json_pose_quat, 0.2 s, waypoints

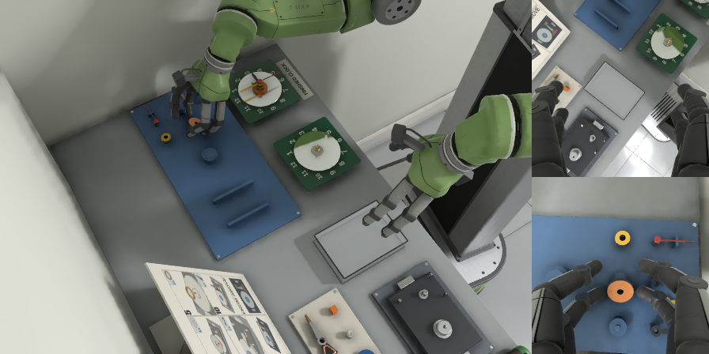R 581 -205 34, 49 11 -87, 21 -98 0, 40, tips 19 -28 146, 18 28 146, -18 28 146, -18 -28 146. L 346 164 213, 31 -29 -91, -71 -70 -2, 126, tips 18 74 147, 18 -74 147, -18 -74 147, -18 74 147. Base. Camera 718 499 1054, -20 -45 -87, -92 39 1
{"right": {"position": [0.581, -0.205, 0.034], "rotation": [0.029, -0.960, -0.103, -0.257], "gripper": 0.040, "thumb": [0.019, -0.028, 0.146], "index": [0.018, 0.028, 0.146], "middle": [-0.018, 0.028, 0.146], "ring": [-0.018, -0.028, 0.146]}, "left": {"position": [0.346, 0.164, 0.213], "rotation": [0.074, 0.901, -0.377, 0.201], "gripper": 0.126, "thumb": [0.018, 0.074, 0.147], "index": [0.018, -0.074, 0.147], "middle": [-0.018, -0.074, 0.147], "ring": [-0.018, 0.074, 0.147]}, "base": [0.000, 0.000, 0.000]}

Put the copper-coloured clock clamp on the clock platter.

{"right": {"position": [0.582, -0.205, 0.033], "gripper": 0.029, "thumb": [0.019, -0.020, 0.147], "index": [0.018, 0.021, 0.147], "middle": [-0.018, 0.021, 0.147], "ring": [-0.018, -0.021, 0.147]}, "left": {"position": [0.347, 0.164, 0.212], "rotation": [0.074, 0.901, -0.377, 0.200]}}
